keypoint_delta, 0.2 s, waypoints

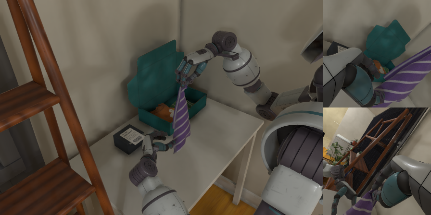R 88 585 987, -43 87 -25, -75 -50 -43, 0, tips 22 53 151, 31 70 154, 6 65 152. L 16 826 902, 74 29 61, 63 0 -77, 38, tips 22 -31 153, 30 -88 154, 6 -90 154. Base. Camera 999, -1 58 81, 100 1 0

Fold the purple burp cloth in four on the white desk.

R499501500500499501500500501t501515494i498487495m500498499 L475506551516488462539489466t500499500i500502500m500502500 B501499500
